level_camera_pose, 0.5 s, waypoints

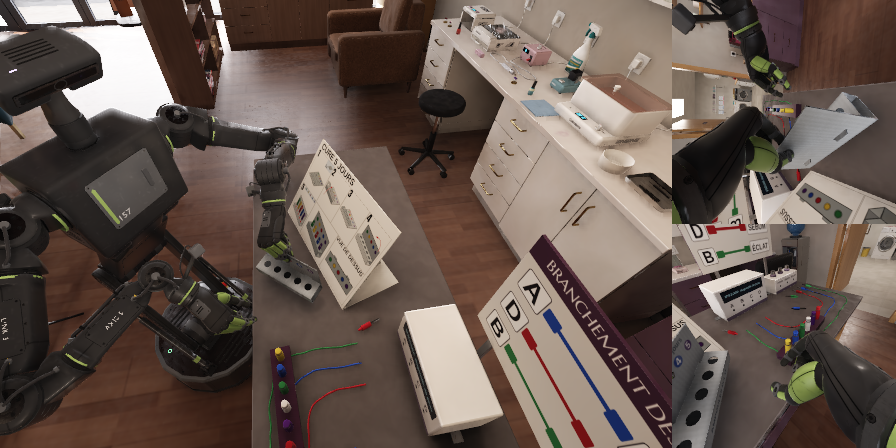R -213 728 335, 54 78 33, 53 0 -85, 16, tips 15 25 125, 15 69 126, 6 43 74, -10 40 66, -21 39 59. L -126 688 468, 50 82 -27, 48 -1 88, 0, tips 16 -39 124, 17 -51 125, 6 -45 63, -10 -43 56, -22 -41 51. Base. Camera 842, 0 76 65, 100 0 0
R447682334554578533553500415016t500500500i500500500m500500500r500500500l500500500 L469672367550582473548499588000t500500500i500500500m500500500r500500500l500500500 B500500500

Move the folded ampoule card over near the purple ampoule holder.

Rm500500501 L470675363551582475545499589000t502491497i502510496
